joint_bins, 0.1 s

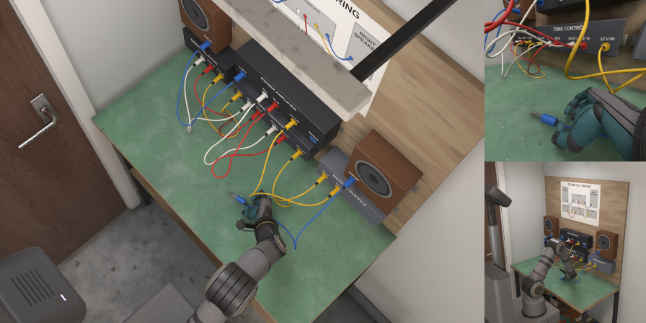R joints -1 36 9 117 109 36 -93, 479 212 14, -16 66 -73, 97 24 0, 10, tips 15 24 91, 15 55 91, 6 37 63. Torso joints 539. Base. Camera 109 -168 1593, 26 28 -92, 74 -67 0

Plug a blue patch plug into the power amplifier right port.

128 128 128 128 128 128 128 32 128 128 128 128 128 128 128 128 128 128 128 128 128
